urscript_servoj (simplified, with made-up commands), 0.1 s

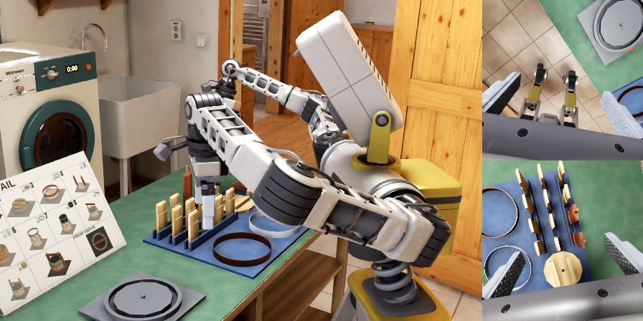R joints 74 104 -54 76 -73 98 -71, 298 -617 1107, 32 18 -93, 73 -68 11, 110. L joints 115 16 -87 88 -66 100 -105, 404 17 1152, 0 0 -100, 0 -100 0, 110. Torso joints 421. Base. Camera 537 1050 1638, -18 -92 -34, -98 19 2
right: servoj([1.2853, 1.8115, -0.9436, 1.3249, -1.2758, 1.7087, -1.2314])
right: rq_move(0)
left: servoj([2.0115, 0.2769, -1.5136, 1.5353, -1.1477, 1.7530, -1.8303])
left: rq_move(0)
set_torso([0.421])
set_base([0.000, 0.000, 0.0000])

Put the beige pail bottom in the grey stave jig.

right: servoj([1.3774, 1.7909, -0.9915, 1.2710, -1.4414, 1.8088, -1.3267])
left: servoj([2.0094, 0.2780, -1.5150, 1.5386, -1.1493, 1.7509, -1.8287])
set_torso([0.422])
set_base([0.000, 0.000, -0.0001])
